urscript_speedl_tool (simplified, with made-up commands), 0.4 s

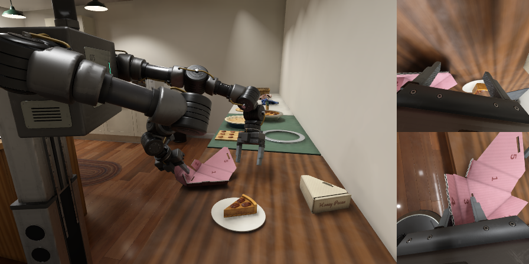R -75 428 868, 48 78 41, 88 -40 -25, 35. L 201 387 877, -17 90 -39, 63 -21 -75, 100. Base. Camera 1320, -1 28 96, 100 2 0

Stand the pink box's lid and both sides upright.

right: speedl(in_tool([0.000, 0.000, 0.001, 0.00, 0.00, 0.00]), a=5)
right: rq_move(187)
left: speedl(in_tool([0.006, -0.011, 0.039, 0.00, 0.00, 0.00]), a=5)
left: rq_move(23)
set_base([0.000, 0.000, 0.000])
